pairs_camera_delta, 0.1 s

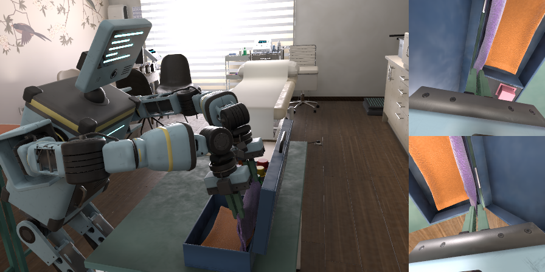R 90 203 923, 30 93 22, 90 -20 -38, 6. L 156 133 1114, 31 92 24, -90 20 38, 4. Base. Camera 654, -7 -95 -32

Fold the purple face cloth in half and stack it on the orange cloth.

R: position x=+0 y=+10 z=+4 rotation rx=+0.0 ry=+0.0 rz=-0.1 grip=+1 | L: position x=+0 y=+10 z=+4 rotation rx=-0.2 ry=+0.1 rz=-0.4 grip=-1 | base forward=+0 left=+0 turn_left=+0.0
